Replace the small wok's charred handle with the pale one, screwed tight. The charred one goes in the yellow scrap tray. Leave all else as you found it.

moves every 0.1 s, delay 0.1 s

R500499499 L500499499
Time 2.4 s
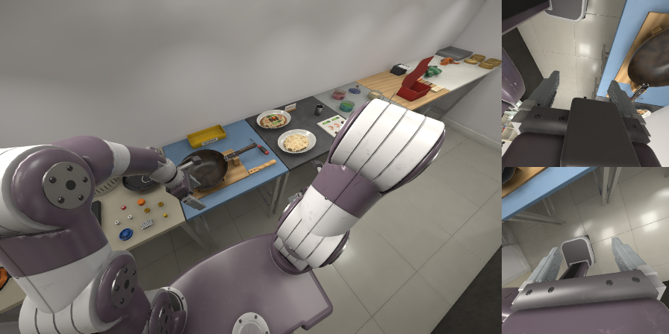C552 R552654333479594528594512532094e540540291 L453646328533594505460509591094e441542276

R500496499 L500496499
R499490499e500491500 L499490499e500491500
R499483499e501483501 L499484499e500483501
R499482499e502481502 L500482499e500481502
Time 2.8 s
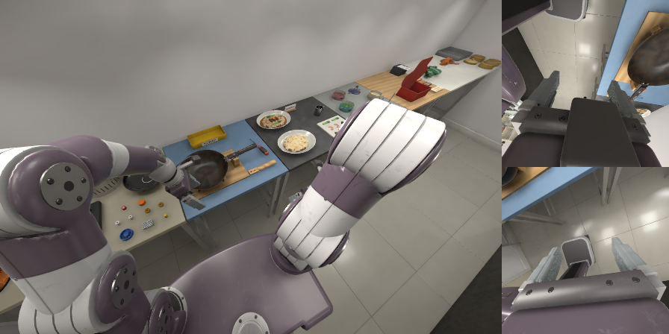C552 R552653333479594528594512532094e540541291 L453645328533594505460509591094e441543276

R500487499e501487501 L500487499e500486501
Re501494500
hold
hold
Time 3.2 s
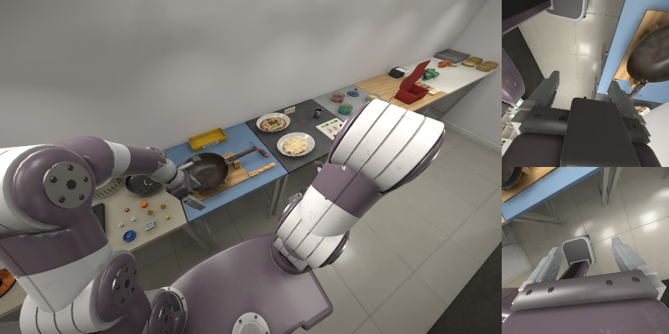C552 R552654333479594528594512532094e540540292 L453646328533594505460509591094e441542276

hold
hold
B503497501
B510491502
B519482503
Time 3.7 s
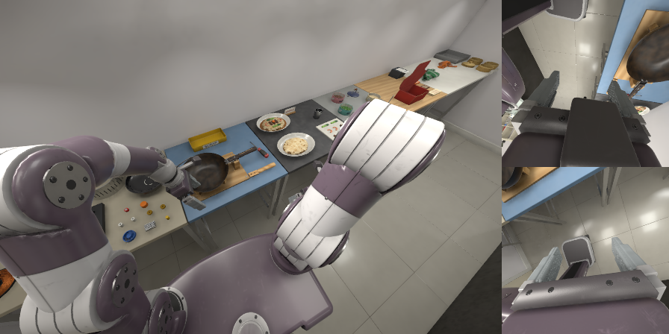C552 R553654334479594528594512532094e540540292 L453646328533594506460509591094e441542277

B528474504
B535468506
B541463507
B545459508
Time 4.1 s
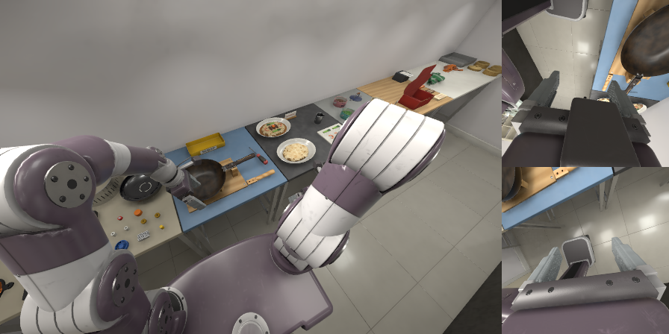C552 R553654334479594528594512532094e540540290 L453646329533594505460509591094e440543275

B547457508
B547457508
B546458508
B543461508
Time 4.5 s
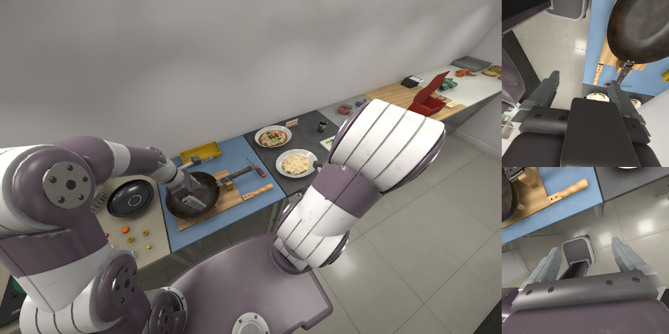C552 R552654333479594528594512532094e539540288 L453646328533594505460509591094e440542273

B537466507
B530472505
B522480503
B513488502
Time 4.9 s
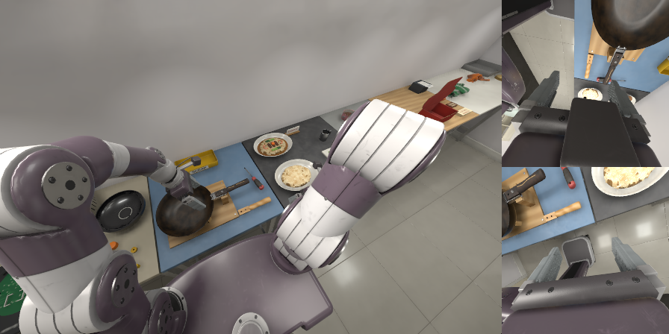C553 R552654332479594527594512532094e539540287 L452646327533594505460509591094e440542272

B506496501
B510500500
B523501500
B538500500
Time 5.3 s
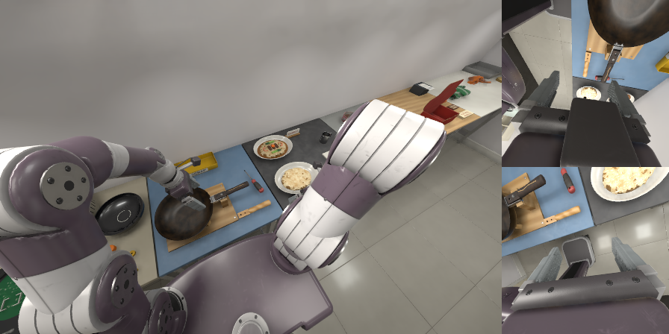C552 R552653334478593528594512532094e539540292 L452645328533594506460508591094e441542277

B548500500
B554499500
B556499500
B553500500
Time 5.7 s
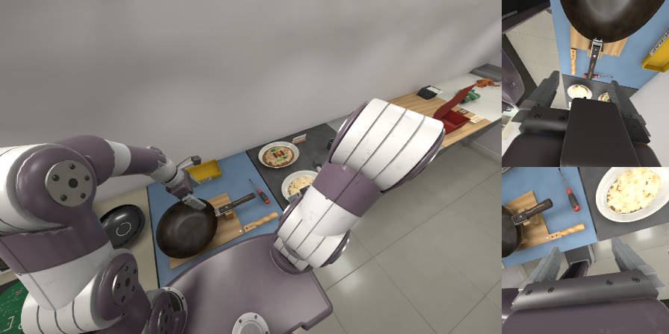C552 R552654333479594527594512532094e542540288 L453646328533594505460509591094e442543273

B544501500
B533500500
B518500500
hold
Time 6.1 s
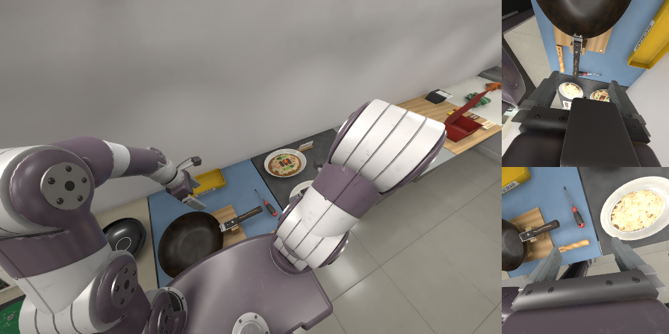C552 R553654332479594527594512532094e542540288 L454646327534594505460509591094e443542273

hold
L501498496
hold
hold
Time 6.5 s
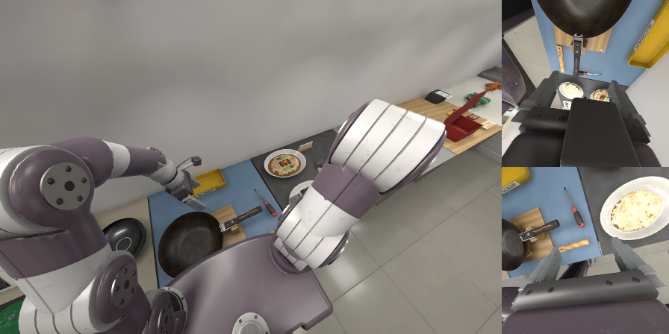C552 R552654333478594528594512532094e539540292 L453645328533594506460509591094e441542277

hold
hold
hold
hold
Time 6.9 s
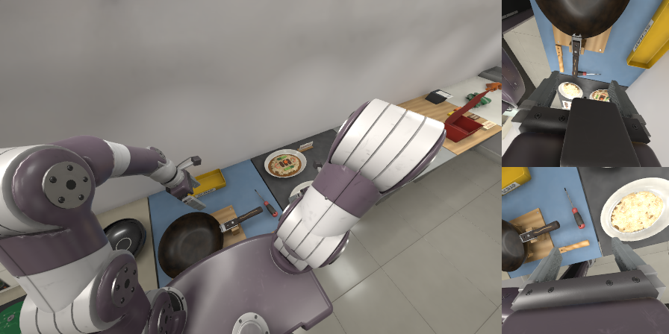C552 R553654333479594527594512532094e540540291 L453646328533594505460509591094e441542276

R498500499500494499496 L501499498503505499492
R495502502501488497488 L502499499506510497476
R493504504501481496500 L504499499509515495500
R492505505501475495489 L505498499511519494491
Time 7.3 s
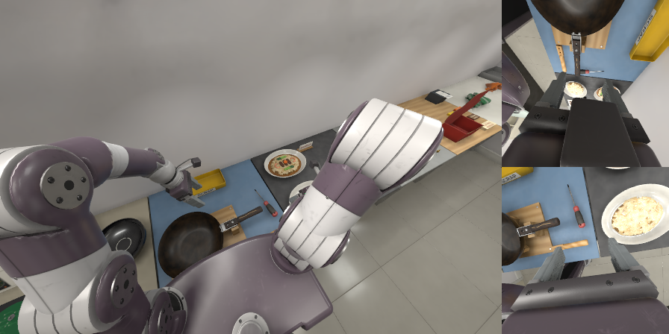C552 R551655334478594526590509543082e540540292 L454646328537593507470504595070e441542276

R491507506502469494500 L505498498514521494500
R489508506502464493490 L506498498517523494500
R488509507503460492500 L506498498519523494500
R487509508503458492500 L506498498520522495500
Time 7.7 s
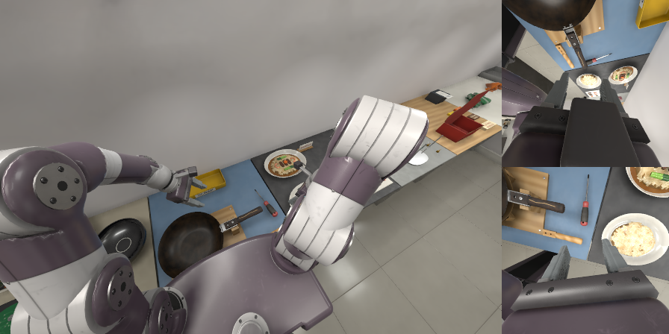C552 R547658337477596516558500581061e542542298 L456645327548587514501484599061e439543275

R487509508503458493500 L505498498521521497500
R487509509503458494500 L505497499522521499500
R487509509504457494500 L506497499523521501500
R487509509504457494500 L506498498524520502500
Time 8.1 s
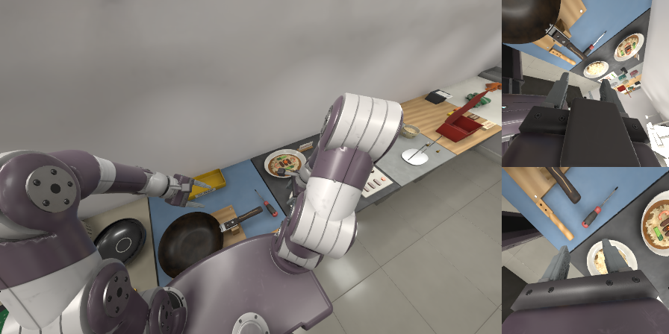C552 R541663341480598506497493600061e541545305 L459644327556579524530454584061e438543274

R487509509504458495500 L505498498525519503500
R487509510504458495500 L504497499525517504500
R487510510503457495500 L504498499522515505500
R487509511503457496500 L503498498518512505500
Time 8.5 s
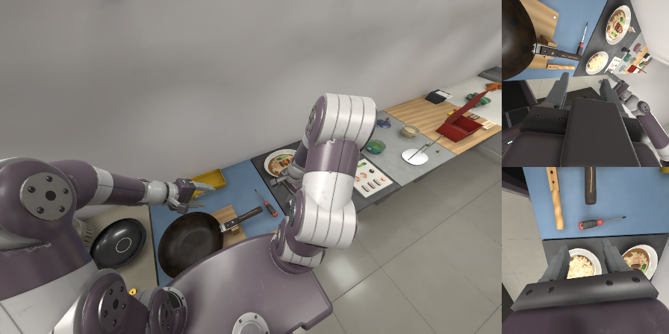C552 R535668345486599501437491577061e538548312 L461644327560572535552432552061e437543272

R487510511503457496500 L502498498513509503500
R487510511504457496500 L502499499509507502500
R486510511504457497500 L501499499505504501500
R486510511503457497500
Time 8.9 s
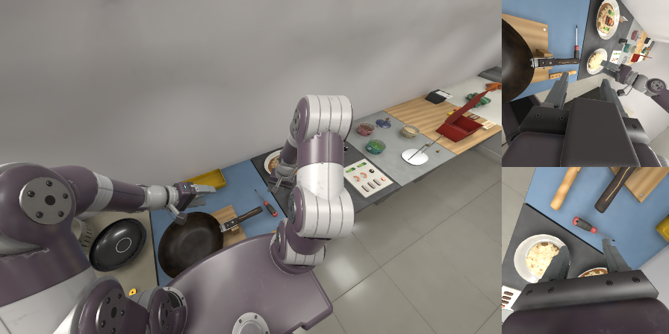C552 R530672351493600498402494521061e533552319 L462644327561568540561427532061e437544270

R486510511502457497500
R487512511502459497500
R489523509502467498500
R492535507502477498500
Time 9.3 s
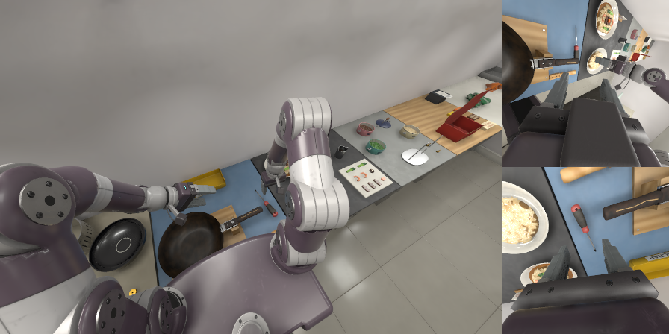C552 R524678356499600499409498460061e528557325 L462644327561568540561427531061e437544270

R496547503502488499500
R498553501501496500500
R500546499
R501533499
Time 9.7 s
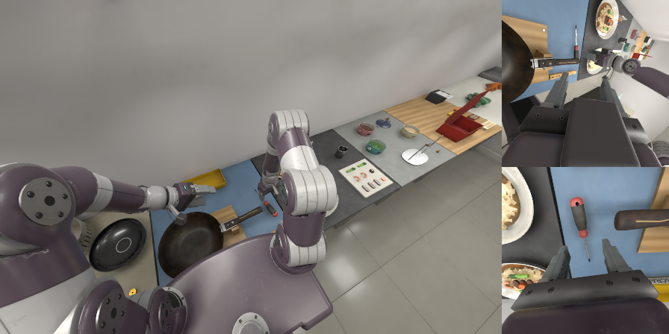C552 R522699357500600499417500444061e524572338 L462644327561568540561427531061e437544270

R501516498
hold
R500499498
hold
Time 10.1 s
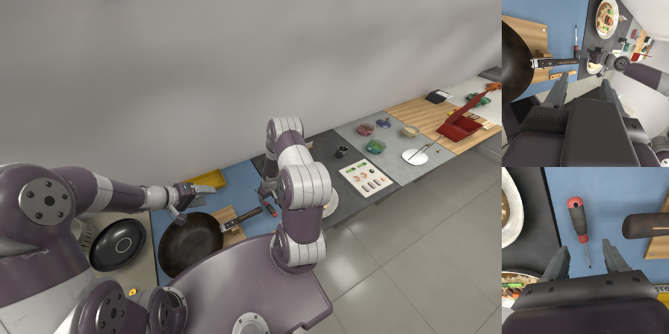C552 R522706357500600500416500445061e523580342 L462643327561568540561427531061e437544270

hold
hold
hold
L500499498
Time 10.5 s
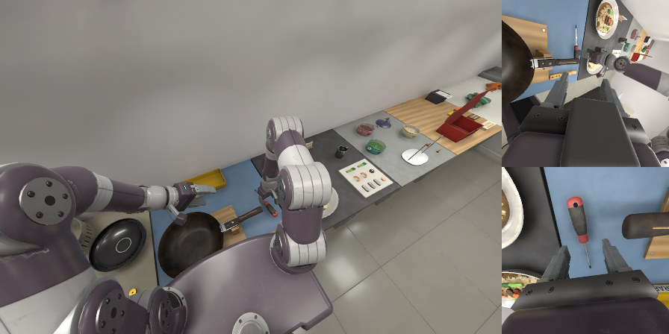C552 R522706357500600500416500445061e523580342 L462644327562568540561427531061e437544270

R500498498 L500499497
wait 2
L500499499
hold
R500507500500499500496
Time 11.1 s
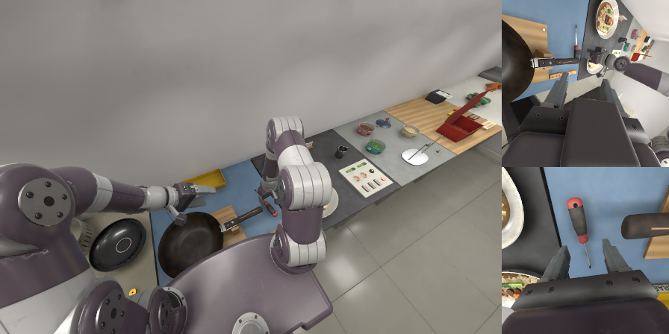C552 R522706357500600500416500445061e523579342 L462643326562568540561427531061e437544270

R501522503
R501531504500500500497
R501530504
R500526502501500501496
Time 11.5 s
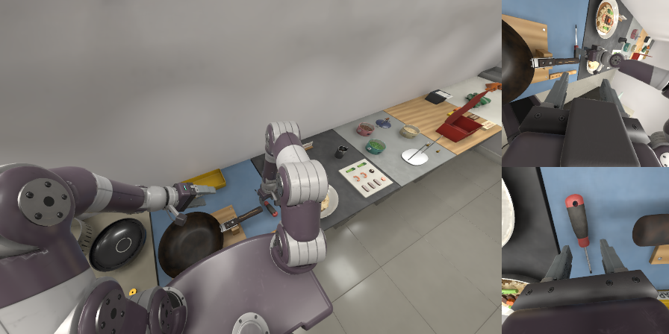C552 R522714358500600500417500445054e523587346 L462643326561568540561427531061e437544270

R500522500e501523503 Le500500501
R500515499e501516500
R500506499e501507500
Re501502499
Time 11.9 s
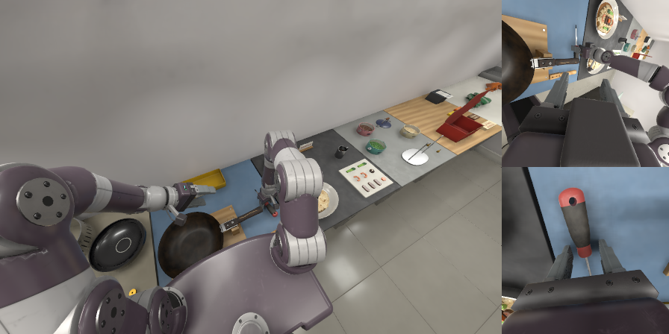C552 R523724359500600500417500445050e523597348 L462643326561568540561427531061e437544270

hold
R500499499500500500460
R500499499500500500460
R500499499500500500464
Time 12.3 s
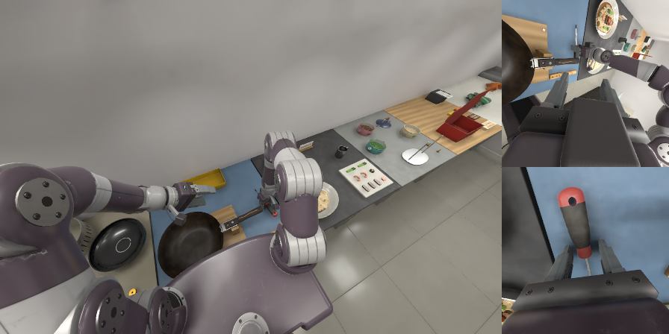C552 R523724359500600500417500445036e523597348 L462643326562568540561427531061e437544270

hold
hold
hold
R500482498494500500500e500484504 Le500500499
R501464496487500499500e500471502
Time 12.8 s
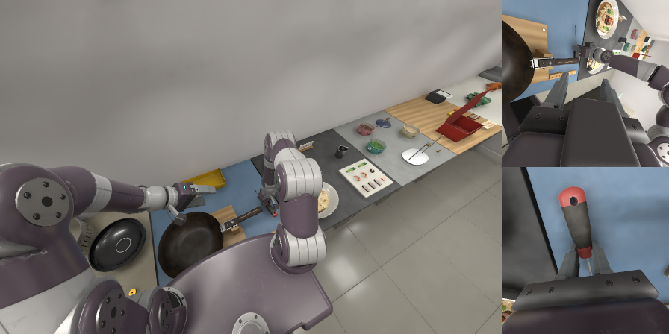C552 R523723359500600499417499445026e523597348 L462643326562568540561427531061e437544270

R501453494483500498500e500465497 Le499499501
R501448494482500497500
R496445492482504497500
R490444489483511498500
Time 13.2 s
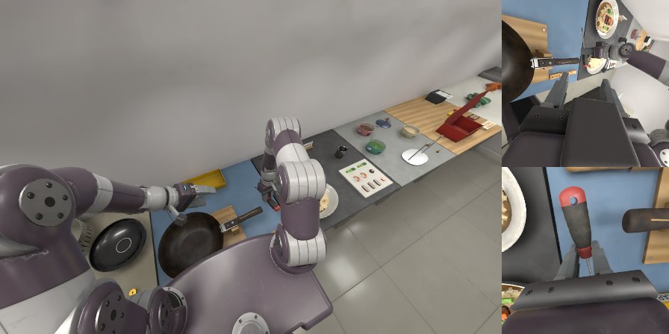C552 R523704357503597475416489447026e523584347 L462644326562568540561427531061e437544270

R480445486486520500500
R472447483489527501500
R468454482490531500500
R467462482490532500500
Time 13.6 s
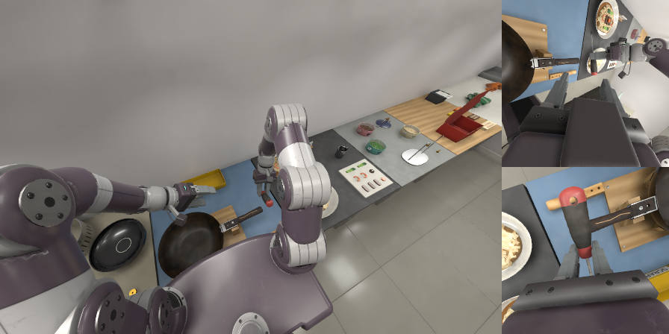C552 R513681351492591459404482479026e523570340 L462644326562568540561427531061e437544270

R466473483490532501500
R466483483490533501500
R467488484490533501500
R467489484491532501500
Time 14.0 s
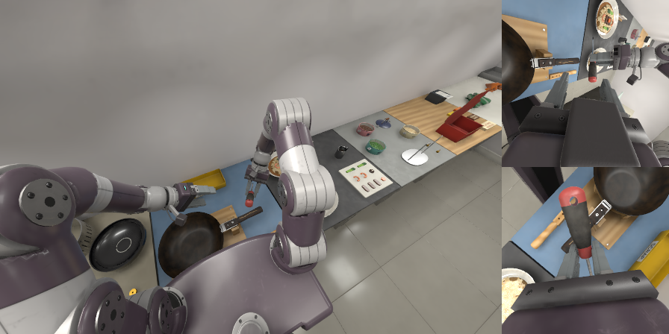C552 R499671345471585456406483528026e522563335 L462644326562568540561427531061e437544270

R467490485491532501500
R468490486491532501500
R471491487492529501500
R475492489493525501500
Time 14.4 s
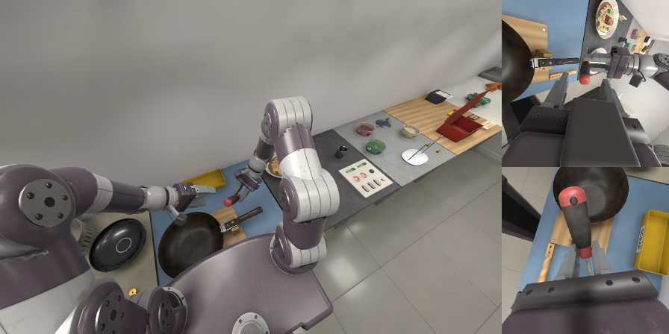C552 R485667339452579463429489570026e520560330 L462644326562568540561427531061e438544270

R481494491494519500500
R487495494496513500500
R494497497498507501500
hold
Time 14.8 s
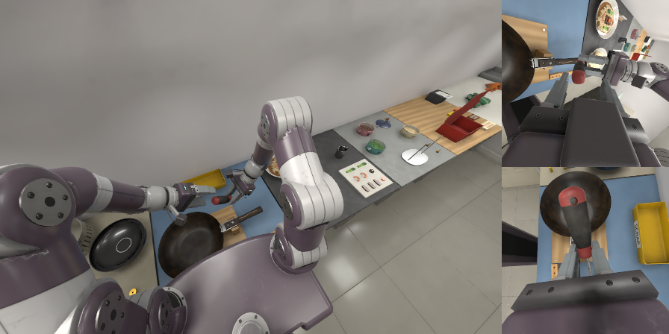C552 R477665337443577470448495586026e519557326 L462644326562568540561427531061e438544270

hold
L509510500498497499500
R500499498 L517522501496494498497
L520526503496493498500
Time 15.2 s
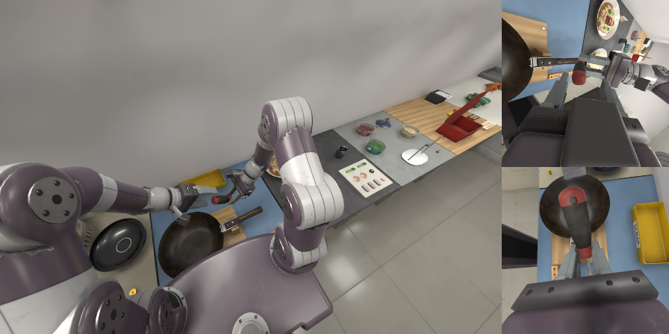C552 R477665337443576471449495586026e519557326 L465647327561568540559427535061e438545271

L519524504497494498490
L516520504498496499500
L512515505
L507507503
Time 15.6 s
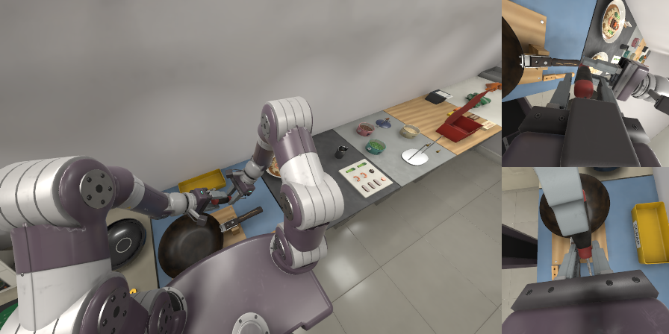C552 R477665336443576471449495586026e519557326 L472657329560569541555428542050e440551280

hold
hold
L500500498500500500460
L500500498500500500460
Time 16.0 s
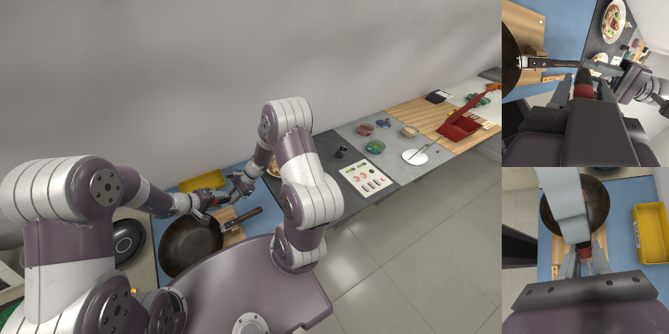C552 R477665336443576471449495586026e519557326 L473658329559569541555428542050e442553282

L500499499500500500460
L500499499500500500490
L500499499500500500490
L500499499500500499490
hold
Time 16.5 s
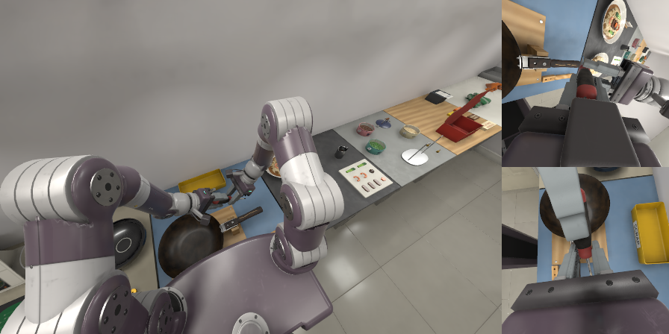C552 R477665336443576470449495586026e519557326 L473658329559569541555428542031e441553282

R500499499501500500500
hold
L500499498500500500500
hold
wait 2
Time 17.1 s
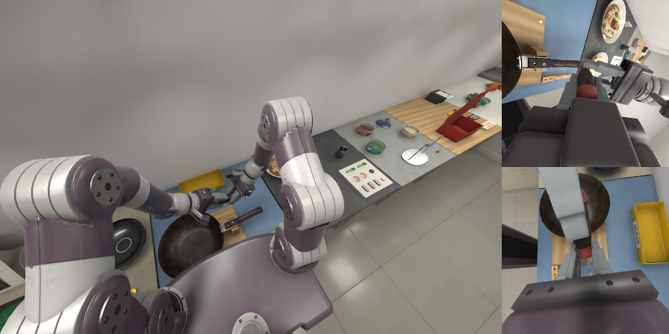C552 R477665336443577471449495586026e519557326 L473658329560569541555427542031e441553282

R500500499500500500534
R502498501
R511487505502500499500
R519476509503501499500
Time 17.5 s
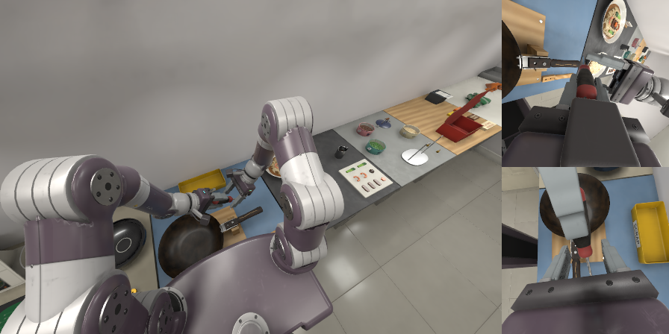C552 R478664337443577471449495586060e519557326 L473658329560569541554428542031e441553282

R525470510502502498500
R527472510502502498500 L501499498500501501500
R527487507501503499500 L502497498500504504500
R525503503499505499500 L503495498501509507500
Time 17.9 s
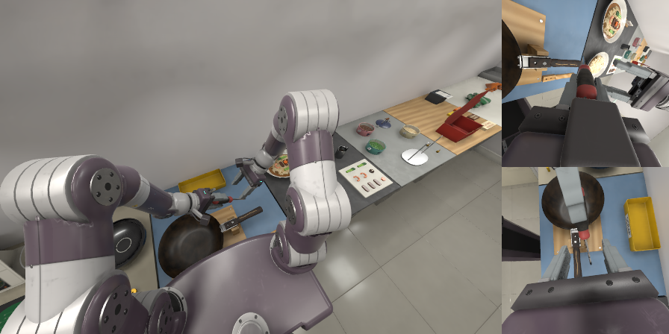C552 R489653342444579476452493587060e526550319 L473658329560570540556428542031e441553282

R524512500498506499500 L505493496501515511500
R523514500498506499500 L505492495500519514500
R523515499498506499500 L505491494500521516500
R523514499499506499500 L505491494500522517500
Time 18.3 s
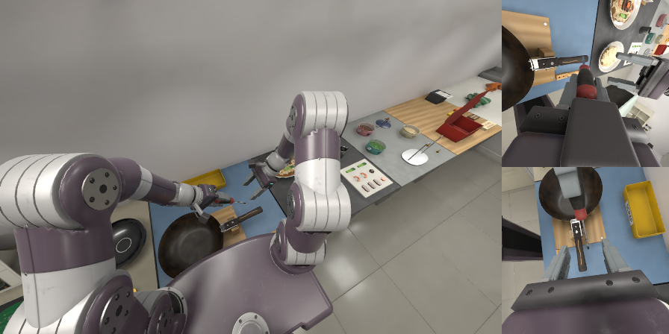C552 R499658343442579478460496591060e532551321 L475655328554580526576440525031e444549279

R523514498499505499500 L505492493500523518500
R522515498498505499500 L505494494500523518500
R520517498498505499500 L504497495500523518500
R517520497498504500500 L504499495500523518500
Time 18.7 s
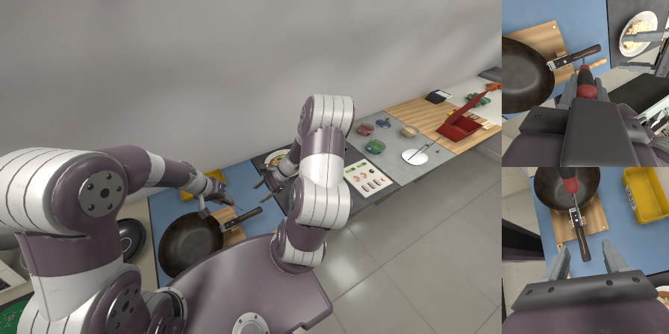C552 R509665343441578481467498594060e538555326 L477652326537592510593463496031e450545278

R507525494498501502500 L503501495501523518500
R495530490498498504500 L503504496501523518500
R483533487497495506500 L503504497500521516500
R476533486497492507500 L502504497500518514500
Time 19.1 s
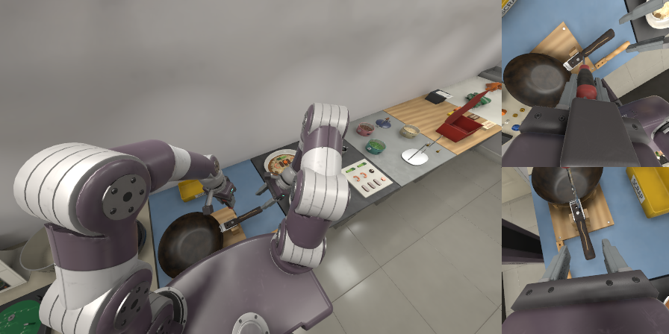C552 R510677340437575478467500594060e543565334 L479653325514599501592488463031e456545279

R476529487498492506500 L501503498501513510500
R481522489499494504500 L501501498501509507500
R489511492500497502500 L500500497500505504500
R496502496
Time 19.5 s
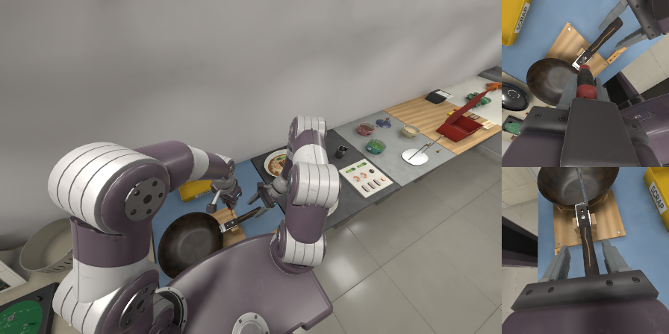C552 R502689335434568468457501590060e539580343 L480655325500600500585500447031e462546279

hold
hold
hold
hold
hold
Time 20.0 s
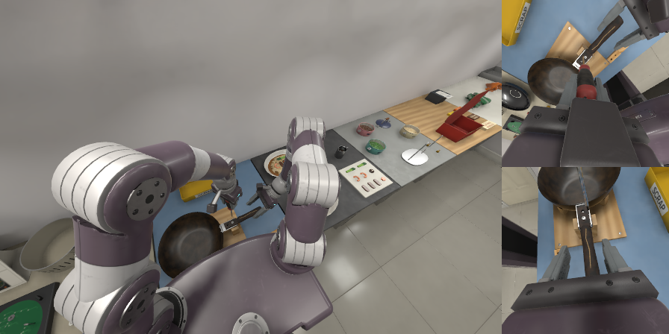C552 R501690335434569469457500590060e538581343 L480655325499600500585501447031e462547280

hold
L499499498
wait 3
R496508498500500501500 L497500497500522500500
R493517498500500501496 L495502495500544499500
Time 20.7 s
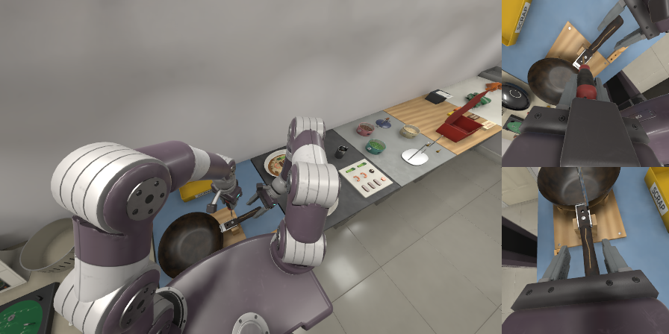C552 R501690335434568469457500591060e538581343 L480655325499600500582500443031e462547280

R492518497 L494502495500551499500
R492516497500500500493 L494502496500551500500
R493514496 L495503497501552501500
R494511496 L496503497501552501500
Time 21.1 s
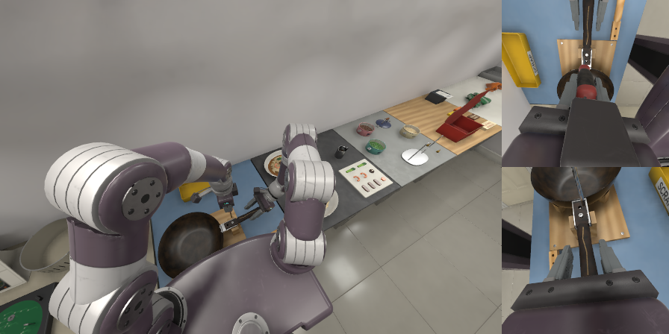C552 R498698334433568468457500590049e536589346 L478656323500600500520500402031e461546280

R496506497 L497502498500551500500
L497502499500552500500
L497503499501552500500
L498503500501552500500
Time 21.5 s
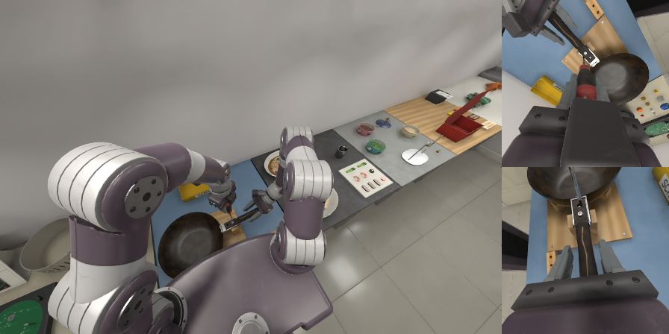C552 R497701333433568468457500590049e535592347 L476658323500600500445500416031e461547280

L499502500500552501500
R499499499501500500460 L500502500500548501500
R499499499500500500460 L500501499501530500500
R500499498500500500467 L500499498501511499500
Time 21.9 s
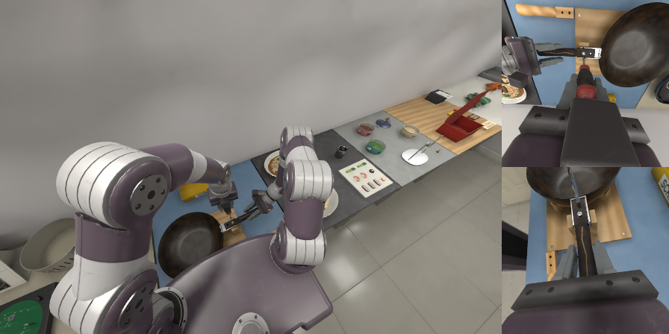C552 R496700333433568469457500590028e534592347 L476659324500600500404500473031e461548282

hold
L499499499500500500500
hold
hold
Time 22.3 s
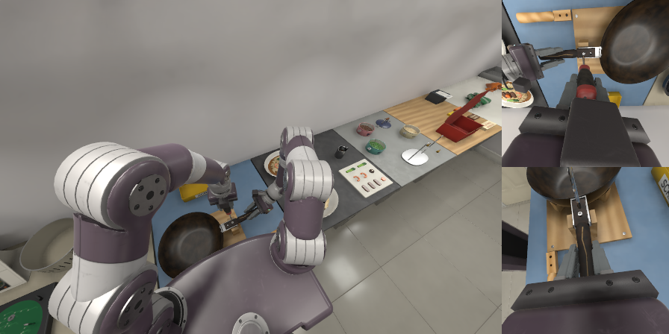C552 R497700333433568469457500590027e535592347 L476659324500600500403500477031e461548281

L500499498500500500500
hold
L500500498
L500503498
L500507497
L500511497499500500500
